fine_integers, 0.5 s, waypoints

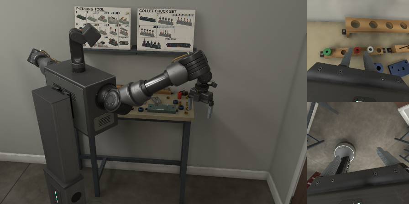R 453 -443 317, 0 0 -100, 0 -100 0, 110. L 507 682 70, 62 26 -74, 38 -92 0, 34. Base. Camera -646 -1126 1032, 65 60 -46, 68 -73 1
45257,-44270,31689,31415,-9,3,11000,50702,68189,7019,-27535,-5470,-10544,3419,0,0,0

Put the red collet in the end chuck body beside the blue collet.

45271,-44275,31671,31415,-10,0,11000,52490,68997,4736,-27498,-5573,-10519,3419,-2,1,3
